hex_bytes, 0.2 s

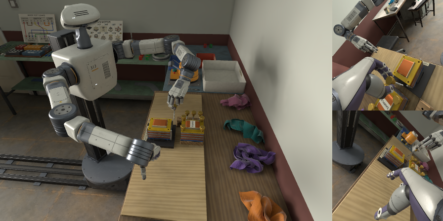R -88 665 515, 0 100 0, 11 0 99, 96, tips 15 -10 123, 24 103 125, 6 105 125, -10 40 66, -21 39 60. L 35 597 819, -1 100 0, 59 0 81, 18, tips 15 -30 124, 25 -63 125, 7 -62 125, -10 -43 56, -22 -41 51. Base. Camera 807, -1 61 79, 100 2 0

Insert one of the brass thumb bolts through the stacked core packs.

8008008008008008000008008008008008008008008008008008008008008008007BE6187B68077F6802F71800800800800800800800800800800800800800800800800800800
